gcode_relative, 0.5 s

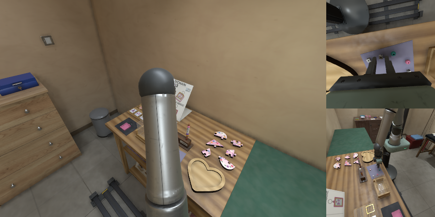R 282 -304 35, 0 0 -100, 100 -9 0, 24. Base. Camera -11 84 760, 52 -61 -60, -76 -65 0

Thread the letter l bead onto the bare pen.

G91 G1 X1.0 Y-0.2 Z-16.1 A0.0 B0.0 C0.0 S14.9
